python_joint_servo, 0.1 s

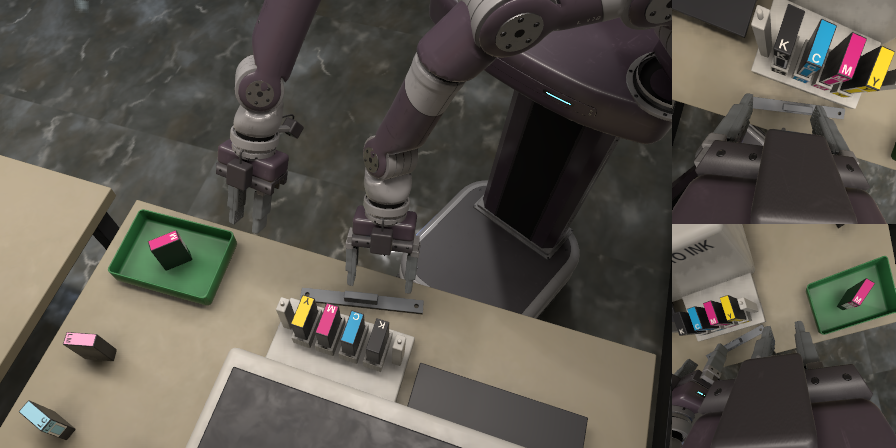R joints 3 22 57 62 40 16 -58, 585 -178 1000, 46 15 -87, 31 -95 -1, 31. L joints -35 49 31 79 107 -29 -42, 488 14 897, 41 28 -87, 56 -83 -1, 84. Torso joints 813. Base. Camera 780 278 1793, -31 -38 -87, -70 72 -7
right.servo_j([0.053, 0.376, 0.989, 1.085, 0.706, 0.276, -1.006])
right.gripper.move(0.031)
left.servo_j([-0.618, 0.858, 0.544, 1.381, 1.862, -0.514, -0.741])
left.gripper.move(0.084)
torso.move(0.813)
base.move(0.000, 0.000, 0.000)

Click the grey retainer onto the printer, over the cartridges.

right.servo_j([0.136, 0.336, 1.022, 1.067, 0.730, 0.317, -1.073])
right.gripper.move(0.071)
left.servo_j([-0.677, 0.986, 0.465, 1.285, 1.976, -0.569, -0.773])
